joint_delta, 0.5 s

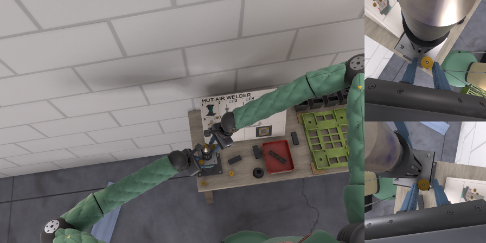R joints 92 32 -125 112 89 -35 -24, 631 -6 211, -7 41 -91, 99 15 0, 32. L joints 67 50 -98 123 65 -52 -5, 580 83 210, 7 -43 -90, -99 -15 0, 32. Torso joints 891. Camera 209 124 1621, 39 -2 -92, -32 -94 -11

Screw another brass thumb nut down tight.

R428490607422650295015500 L413488566553260383974501
